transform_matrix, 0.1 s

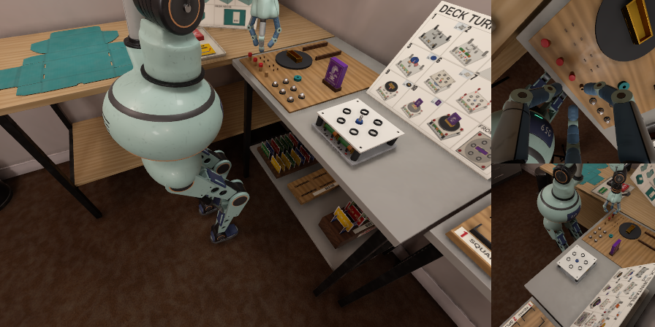R 286 108 909, 0 -1 -100, 40 -91 1, 39, tips 0 -28 146, 24 14 146, -24 14 146. Base. Camera -155 -623 1278, 30 57 -77, 89 -45 2
matrix: 0.915 0.404 0.002 0.286 0.404 -0.915 -0.007 0.108 -0.001 0.008 -1.000 0.909; gripper: 0.039; thumb: 0.000 -0.028 0.146; index: 0.024 0.014 0.146; middle: -0.024 0.014 0.146
base: 0.000 0.000 0.000

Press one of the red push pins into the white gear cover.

matrix: 0.914 0.405 0.004 0.286 0.405 -0.914 0.004 0.111 0.005 -0.002 -1.000 0.908; gripper: 0.040; index: 0.024 0.015 0.146; middle: -0.024 0.014 0.147
